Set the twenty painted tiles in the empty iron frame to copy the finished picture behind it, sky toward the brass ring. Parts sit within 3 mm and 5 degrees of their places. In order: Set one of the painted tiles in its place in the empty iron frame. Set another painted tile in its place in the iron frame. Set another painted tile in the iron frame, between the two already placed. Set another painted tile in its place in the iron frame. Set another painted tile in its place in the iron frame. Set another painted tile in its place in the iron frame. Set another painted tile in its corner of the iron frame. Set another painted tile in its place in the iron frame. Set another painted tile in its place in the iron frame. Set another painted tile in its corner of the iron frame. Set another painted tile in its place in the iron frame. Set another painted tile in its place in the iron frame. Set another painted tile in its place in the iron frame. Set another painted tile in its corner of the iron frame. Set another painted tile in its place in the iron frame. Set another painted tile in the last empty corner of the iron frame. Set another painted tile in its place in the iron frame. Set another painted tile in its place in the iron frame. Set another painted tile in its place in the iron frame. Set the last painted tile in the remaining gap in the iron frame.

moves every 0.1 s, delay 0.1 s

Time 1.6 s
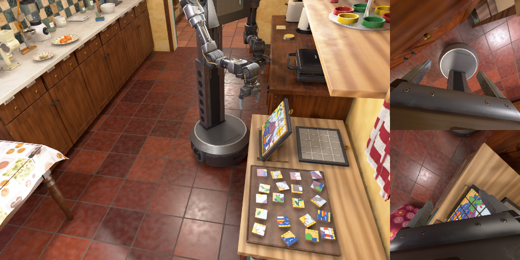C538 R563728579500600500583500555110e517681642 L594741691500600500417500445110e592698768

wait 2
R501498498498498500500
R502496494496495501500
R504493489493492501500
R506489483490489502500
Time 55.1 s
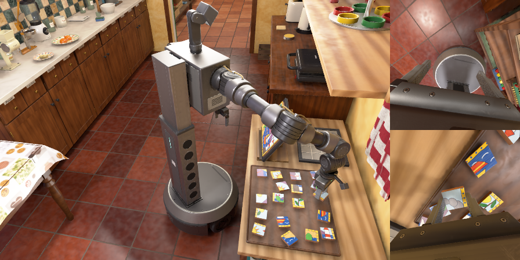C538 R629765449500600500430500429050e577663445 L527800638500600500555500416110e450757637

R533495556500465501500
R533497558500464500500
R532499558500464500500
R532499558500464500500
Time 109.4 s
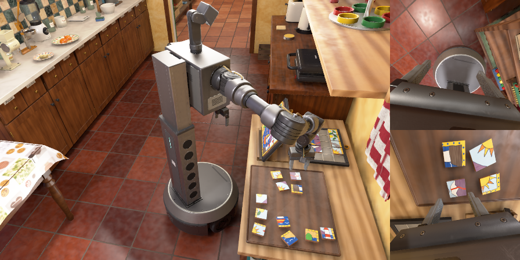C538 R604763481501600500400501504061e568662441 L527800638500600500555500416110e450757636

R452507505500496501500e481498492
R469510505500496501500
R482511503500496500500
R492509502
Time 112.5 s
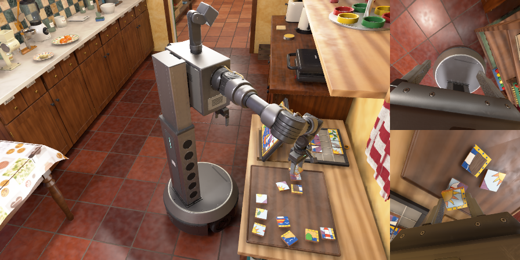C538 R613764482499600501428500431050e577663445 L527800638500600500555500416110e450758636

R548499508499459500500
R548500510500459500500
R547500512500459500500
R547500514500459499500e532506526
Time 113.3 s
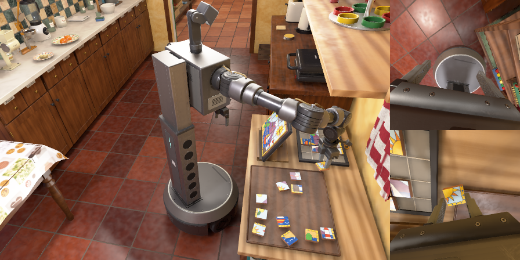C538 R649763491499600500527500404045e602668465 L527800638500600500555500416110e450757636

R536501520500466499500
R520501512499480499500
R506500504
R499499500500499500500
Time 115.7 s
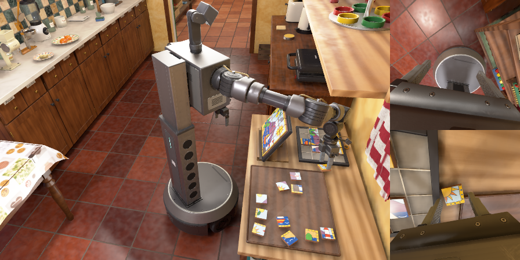C538 R650771493495597478509478403061e611673478 L527800638500600500555500416110e450757636

R499512499
R500512498499500500486
R500513498
hold
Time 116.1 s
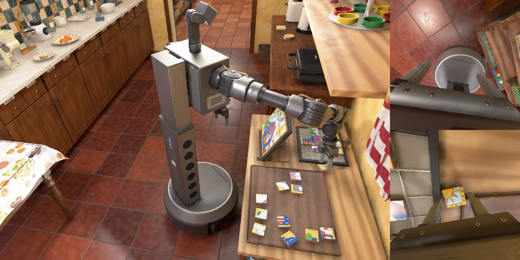C538 R650772494497598480509480402054e611674478 L526800638500600500555500416110e450757636

hold
hold
hold
R500510492496501501515
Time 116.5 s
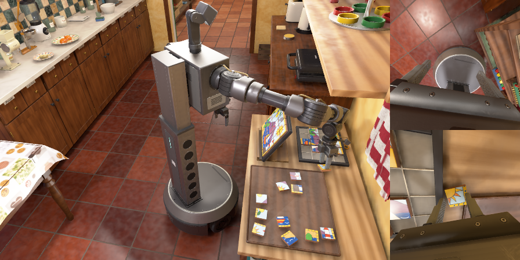C538 R650772495497598480509481402047e611674478 L526800638500600500555500416110e450757636

hold
hold
R500512496497500501500
hold
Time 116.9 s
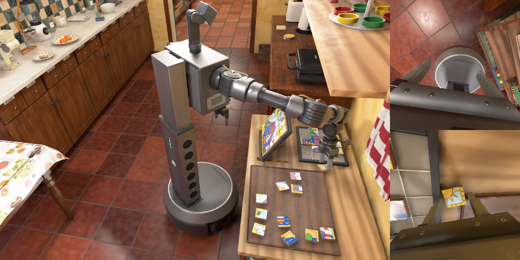C538 R650772493497598480508480402061e611674477 L526800638500600500555500416110e450757636

hold
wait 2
R499507501497499502500
R499502503
R499497504
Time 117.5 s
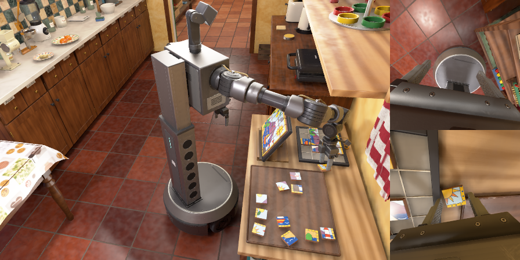C538 R650771493496598479508479402060e611674478 L526800638500600500555500416110e450757636

R499493504
R499491503499499500500
R500492501
hold
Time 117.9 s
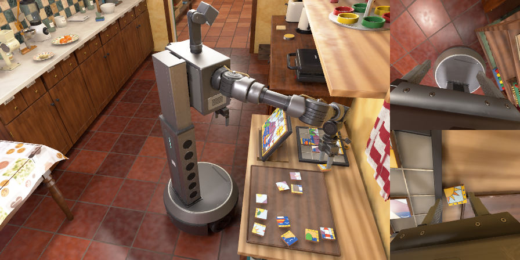C538 R650769495496597478510478403062e611673478 L527800638500600500555500416110e450757636

R500499499
hold
hold
hold
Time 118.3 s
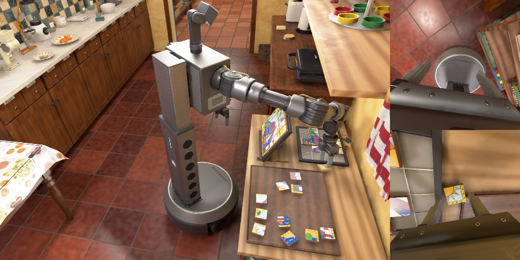C538 R650769494496597477510478403062e611672478 L527800638500600500555500416110e450757636

R500502497500501500500
R500504494499502500500
R500509494
R500512497
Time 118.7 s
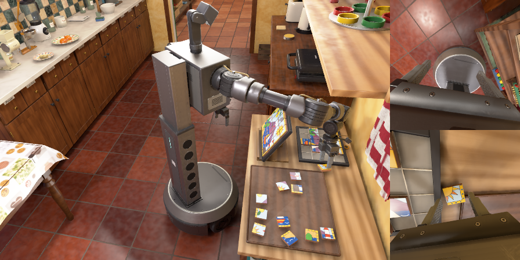C538 R650769493495597477508477403062e611673478 L527800638500600500555500416110e450757636

R500513499
R500511500
R500512499
R500513499499500501486
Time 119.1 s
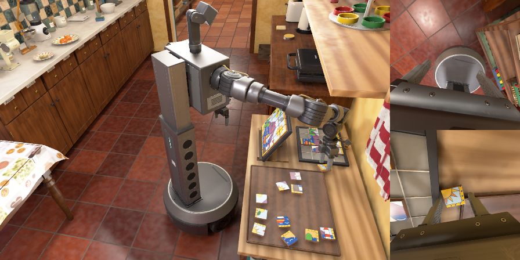C538 R650771493496597478508478403061e611674478 L526800638500600500555500416110e450757636

hold
hold
hold
hold
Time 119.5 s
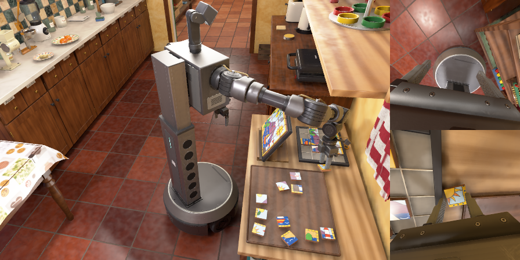C538 R649772495496598479508480402047e611674478 L526800638500600500555500416110e450757636

hold
R500511494497500501515
hold
hold
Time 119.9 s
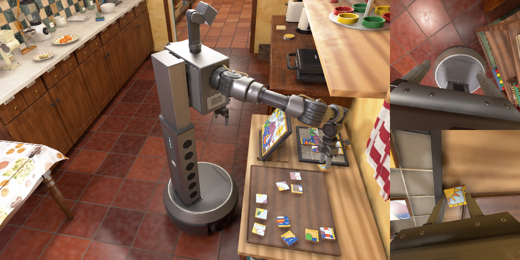C538 R649772495496598480508480402047e611674478 L526800638500600500555500416110e450757636

hold
hold
hold
hold
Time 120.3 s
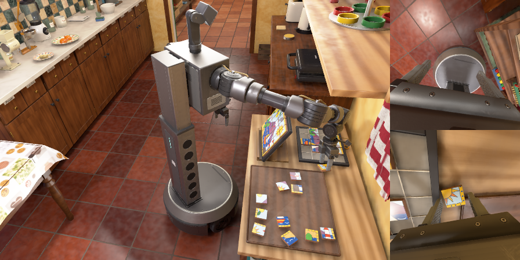C538 R650772493496598480508480402060e610674477 L526800638500600500555500416110e450757636

R500512499
hold
R500512499
hold
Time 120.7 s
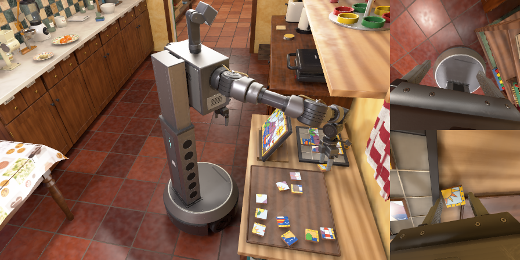C538 R650772493496598479508480402060e611674478 L526800638500600500555500416110e450757636

R500511499
R499507502
R499502505497499501500
R499497506
R499493505
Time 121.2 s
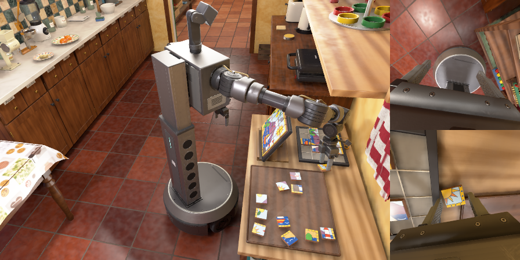C538 R650771493496597478508478403061e611674478 L527800638500600500555500416110e450757636

R500491503
R500492501
hold
hold
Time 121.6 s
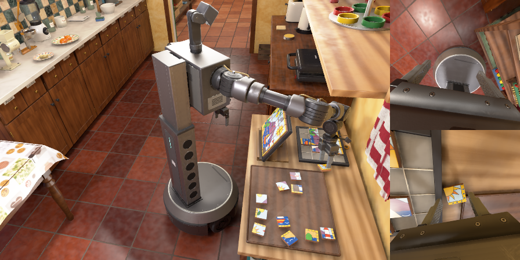C538 R650769495495597477509477403062e611673479 L527800638500600500555500416110e450757636

hold
hold
R499502496
R500504493
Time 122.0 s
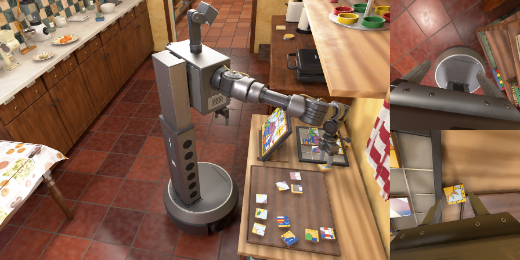C538 R649769494495597477509477403062e611673478 L527800638500600500555500416110e450757636

R500509494500501500500
R500512498e501502503
R500512500e502503504
R500511500e501502503
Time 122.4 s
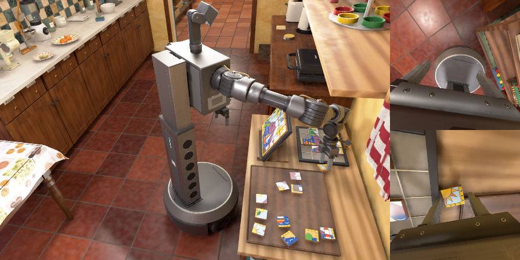C538 R649771493495597477508478403061e611673478 L527800638500600500555500416110e450757636

R500512499
R500512499499500501486
R500512499499500501500
hold
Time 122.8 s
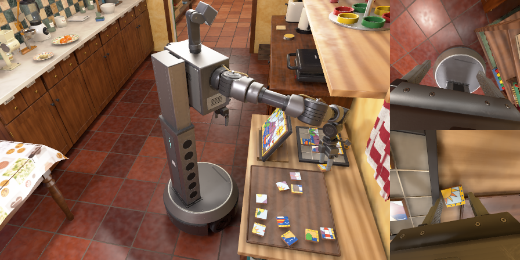C538 R649772494496598480508480402050e611673478 L526800638500600500555500416110e450757636

hold
hold
hold
R501510494497500500515
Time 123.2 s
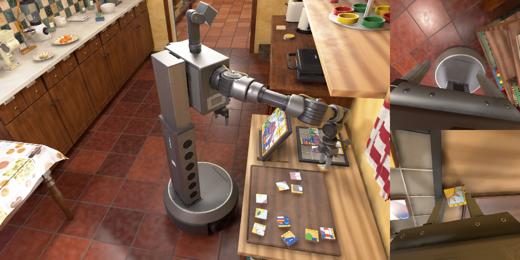C538 R649772494496598480508480402047e611673478 L526800638500600500555500416110e450757636

hold
hold
R501511497497500501500
hold
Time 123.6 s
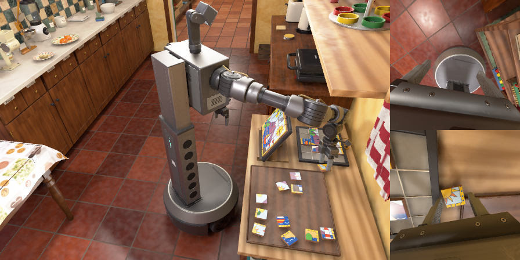C538 R649772493497598480508480402061e610673477 L526800638500600500555500416110e450757636

hold
hold
R500512499
R500512499
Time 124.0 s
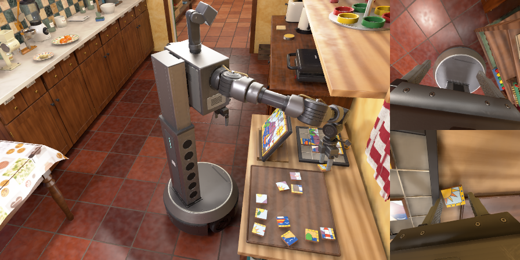C538 R649772493496598479508480402060e611673478 L526800638500600500555500416110e450757636

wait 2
R500507502
R500502504498500502500
R500497505
R500493505
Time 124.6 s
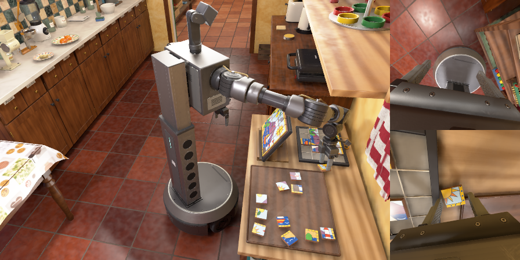C538 R649771493495598479508479403061e611673478 L527800638500600500555500416110e450757636

R499491503
R499492501
hold
R500499499
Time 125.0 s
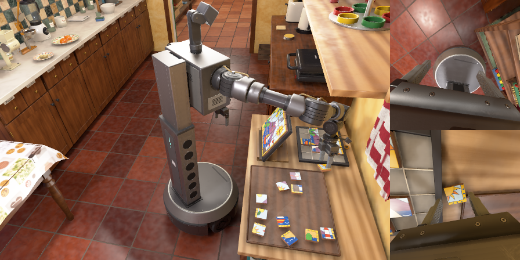C538 R649769495495597478508478403062e611672478 L527800638500600500555500416110e450757636

hold
hold
hold
hold
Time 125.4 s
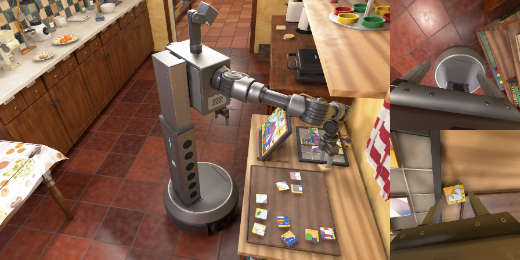C538 R649768494495597478508478403062e611672478 L527800638500600500555500416110e450757636

hold
R500502497
R500504495499499499500
R500509495
R500512498
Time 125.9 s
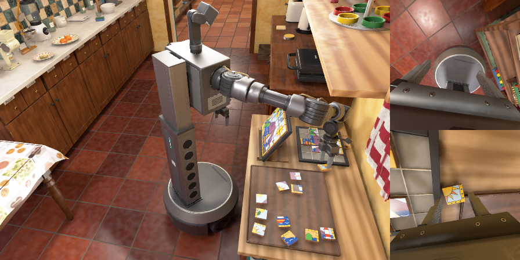C538 R649769493495597477509477403062e611672478 L527800638500600500555500416110e450757636

R500513500
R500511500
R500512500
R500512499499500501486
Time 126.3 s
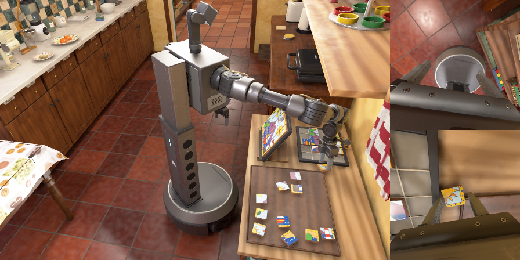C538 R649771493497597478509478403060e611673478 L526800638500600500555500416110e450757636

R500512499
R500512499
hold
hold
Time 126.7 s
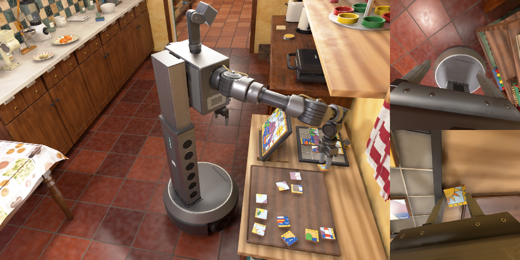C538 R649772495496598479509479403047e611674478 L526800638500600500555500416110e450757636

hold
R501511494497501501516
hold
hold
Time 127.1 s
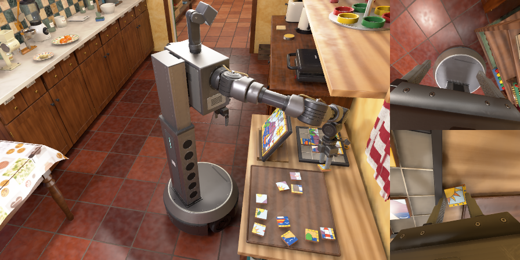C538 R649772494496598479509480402050e611673478 L526800638500600500555500416110e450757636

hold
R500512499
R500512499497500501500
hold
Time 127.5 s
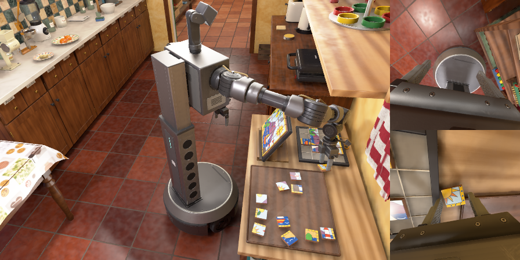C538 R649771493496598479508480402061e611673477 L526800638500600500555500416110e450757636

R500512500
R500512499
hold
hold
R500507503
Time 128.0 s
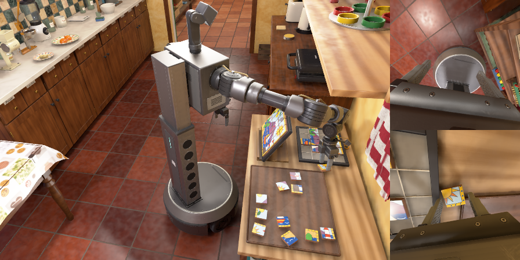C538 R649771493497598479508479402061e611673477 L526800638500600500555500416110e450757636

R500502506497499502500
R500497506
R500493506
R500491503499499500500
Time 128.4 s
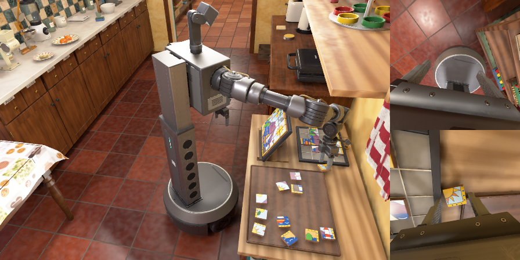C538 R650771494495597477509478403063e612673479 L527800638500600500555500416110e450757636

R500492501
hold
hold
hold
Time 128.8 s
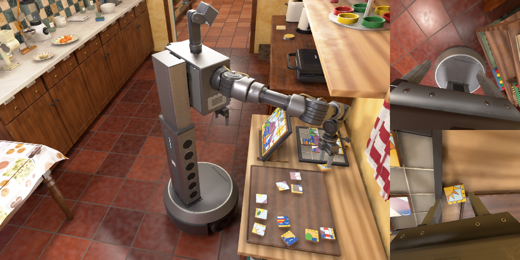C538 R650769494495597477510477403063e612672479 L527800638500600500555500416110e450757636

hold
R499499500501508499500
R499498498502517497500
R500497497503529494500
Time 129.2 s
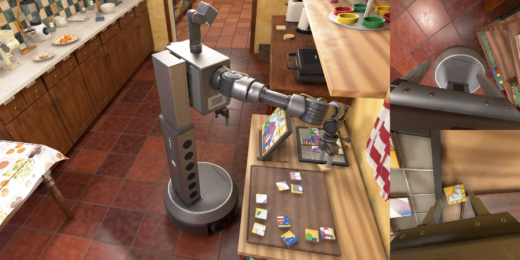C538 R649768494495598479496479402063e611672478 L527800638500600500555500416110e450757636

R500496496503536492500
R500496497502541491500
R500497498501542491500
R500499499500543491500
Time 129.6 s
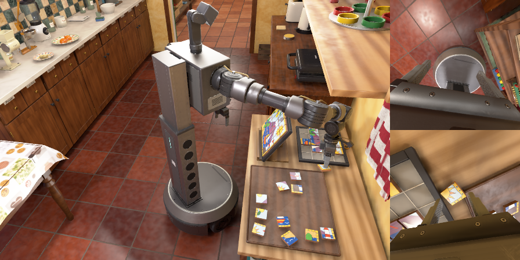C538 R649767493496598483451483414063e608672474 L527800638500600500555500416110e450757636

R500500500499542491500e498499497
R500500499497542492500
R500500500496542492500
R500500500495539493500
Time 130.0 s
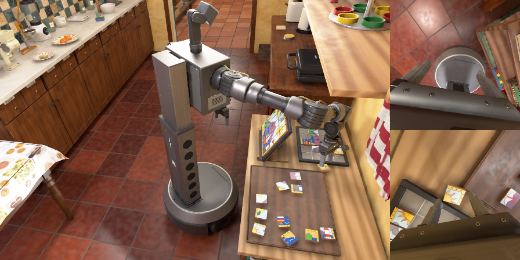C538 R650767493497598482412489454063e608672474 L527800638500600500555500416110e450757636

R500500501495535494500e505500508
R500500501496527496500
R500500500497518497500e505495507
R500500500498509499500
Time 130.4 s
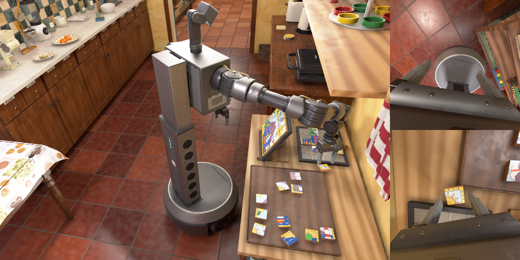C538 R650767493496597478401494491063e610672477 L527800638500600500555500416110e450757636

R500500500
hold
R500500500500500500500
hold
R500504500
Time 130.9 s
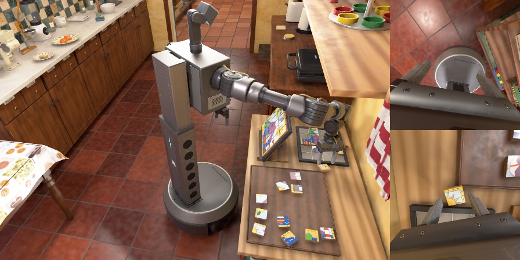C538 R650767493495597477400494494063e611672477 L527800638500600500555500416110e450757636

R499513500501500500500
R499518500
R499518500
R500513500
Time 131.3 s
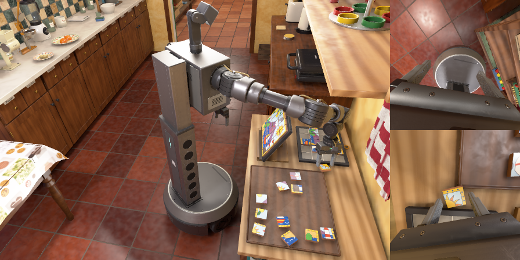C538 R650772493495597478400494494063e611674478 L527800638500600500555500416110e450757636

R500508500
R500504500
R500501500
hold
